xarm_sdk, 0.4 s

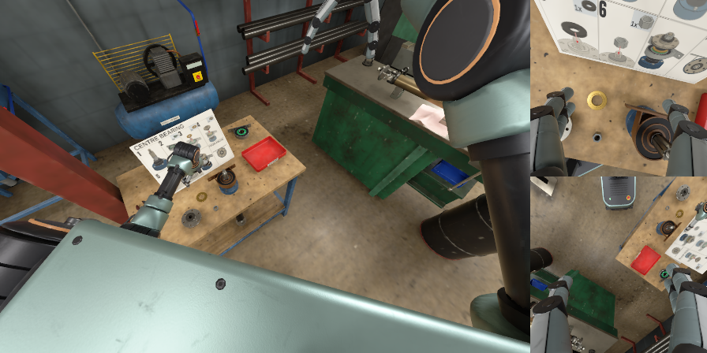R 622 -29 674, 0 0 -100, 0 100 0, 126, tips 0 -75 146, 12 74 147, -12 74 147. L 499 446 152, 20 25 -95, 90 -44 8, 124, tips 0 71 146, 12 -70 147, -12 -70 147. Base. Camera 122 19 857, 53 13 -84, 24 -97 0
right.set_servo_cartesian([622.0, -29.0, 674.2, -179.9, -0.2, 180.0])
right.set_gripper_position(850)
right.move_thumb(0.0, -74.9, 145.6)
right.move_index(11.5, 73.6, 146.7)
right.move_middle(-11.5, 73.6, 146.7)
left.set_servo_cartesian([499.0, 445.6, 152.5, 175.4, -18.1, 65.3])
left.set_gripper_position(838)
left.move_thumb(0.0, 71.4, 145.5)
left.move_index(11.5, -69.9, 146.5)
left.move_middle(-11.5, -70.1, 146.5)
base.move(0.0, 0.0, 0.0)

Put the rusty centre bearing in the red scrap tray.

right.set_servo_cartesian([622.3, -28.5, 674.1, -179.9, -0.2, 180.0])
left.set_servo_cartesian([536.4, 391.0, 180.8, 176.4, -27.3, 58.4])
left.move_thumb(0.0, 71.3, 145.6)
left.move_index(11.5, -70.5, 146.7)
left.move_middle(-11.5, -70.8, 146.7)
base.move(-0.1, 0.2, 0.0)
